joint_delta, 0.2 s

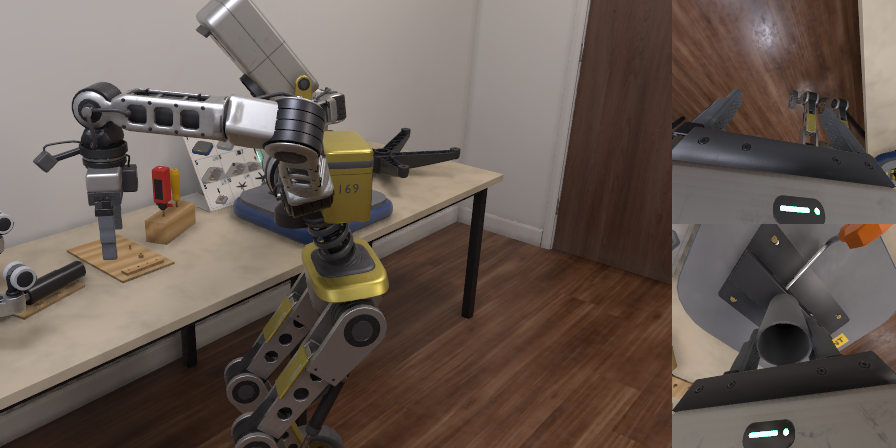R joints 90 133 -98 49 -85 84 2, -135 -740 855, 0 0 -100, -100 -6 0, 60. L joints -13 127 24 95 126 -93 18, 388 383 1086, 0 0 -100, 0 -100 0, 110. Torso joints 339. Base. Camera 270 1444 1528, -21 -90 -38, -98 21 2

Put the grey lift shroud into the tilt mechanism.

R500502499505500499503520 B500500500
